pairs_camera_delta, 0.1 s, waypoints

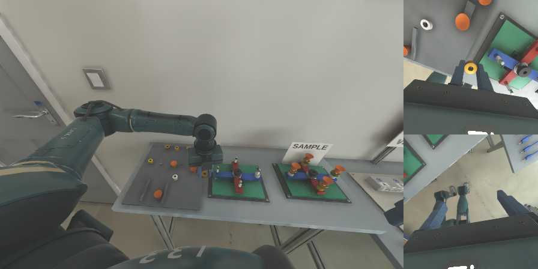R 380 154 205, 0 80 61, 91 25 -33, 110. L 11 146 501, 0 79 61, 99 -10 12, 26. Base. Camera 505, 0 -80 -61

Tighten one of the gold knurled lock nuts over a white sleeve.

R: position x=+0 y=+0 z=+0 | L: position x=+98 y=-36 z=-15 rotation rx=-0.1 ry=-28.7 rz=-21.7 grip=-26 | base forward=+0 left=+0 turn_left=+0.0
